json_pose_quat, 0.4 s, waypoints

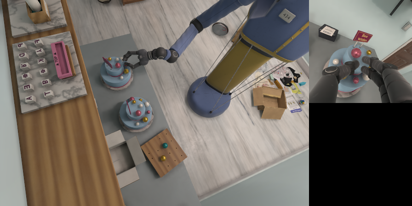R 677 -744 232, 51 -74 -44, -59 -67 45, 4, tips 0 -14 177, 15 13 178, -15 12 178. Base. Camera 1157 -250 1262, -31 -13 -94, -57 82 7
{"arm": {"position": [0.677, -0.744, 0.232], "rotation": [0.359, 0.828, -0.187, 0.388], "gripper": 0.004, "thumb": [0.000, -0.014, 0.177], "index": [0.015, 0.013, 0.178], "middle": [-0.015, 0.012, 0.178]}, "base": [0.000, 0.000, 0.000]}

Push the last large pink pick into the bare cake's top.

{"arm": {"position": [0.654, -0.764, 0.173], "rotation": [0.361, 0.825, -0.191, 0.390], "thumb": [0.000, -0.015, 0.177], "index": [0.015, 0.012, 0.178]}}
